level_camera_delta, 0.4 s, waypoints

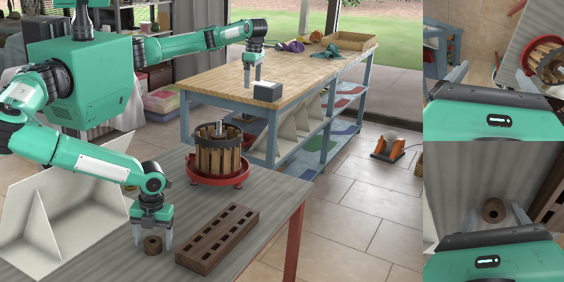R -151 745 956, -1 100 0, 98 1 -18, 80. L 171 464 1614, 0 100 -1, -44 -1 -90, 110. Base. Camera 768, 1 41 91, 100 -2 0

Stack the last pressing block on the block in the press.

R499500499 B500500500
